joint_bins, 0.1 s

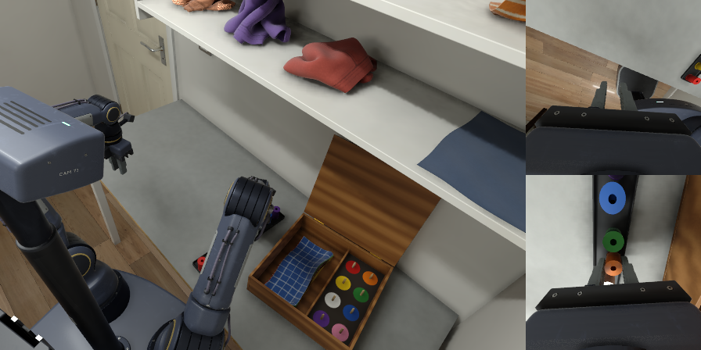R joints -23 49 -15 89 -12 48 29, 514 -102 836, 1 0 -100, -13 -99 0, 28. L joints -10 -1 -15 104 -21 76 0, 361 318 1042, 0 0 -100, 0 -100 0, 23. Torso joints 473. Base. Camera -142 -393 1835, 65 28 -70, 48 -87 10

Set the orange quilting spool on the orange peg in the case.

127 126 128 129 128 129 128 56 128 128 128 128 128 128 128 53 128 128 128 128
